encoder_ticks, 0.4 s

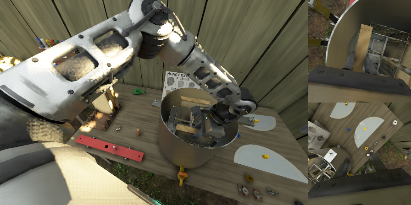R joints 96 71 -86 115 -98 92 -113, 433 -332 398, 23 -10 -97, -41 -91 0, 62. L joints 106 -9 -124 84 -66 74 2, 377 -29 271, -6 27 -96, 98 19 -1, 28. Torso joints 475. Base. Head 26 46. Camera 113 35 669, 62 31 -72, 44 -90 0
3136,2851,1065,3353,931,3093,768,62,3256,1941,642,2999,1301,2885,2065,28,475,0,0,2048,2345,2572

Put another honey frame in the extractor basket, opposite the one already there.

3136,2851,1065,3352,931,3092,767,62,3237,1936,637,2989,1289,2882,2067,0,475,0,0,2048,2344,2572
